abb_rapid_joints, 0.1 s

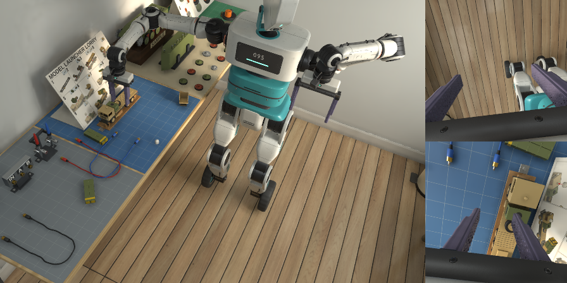R joints 64 85 -67 91 -92 87 -1, 394 -544 913, 1 -1 -100, 10 -100 1, 59. L joints -12 130 40 111 135 -95 42, 339 281 1184, 0 0 -100, 0 -100 0, 128. Torso joints 377. Base. Camera 1527 328 2191, -64 -22 -74, -42 91 9
T_ROB_R: MoveAbsJ [63.6,85.4,-66.9,90.7,-92.5,86.5,-0.7], vmax, fine, tool0;
T_ROB_R: g_MoveTo 59.1;
T_ROB_L: MoveAbsJ [-11.7,130.3,40.4,111.0,135.3,-94.7,41.9], vmax, fine, tool0;
T_ROB_L: g_MoveTo 128.0;
Set_torso [376.7];
Set_base [0.0,0.0,0.0];

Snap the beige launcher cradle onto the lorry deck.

T_ROB_R: MoveAbsJ [62.5,84.1,-66.8,98.9,-93.3,86.1,2.2], vmax, fine, tool0;
Set_base [-0.1,0.0,0.0];
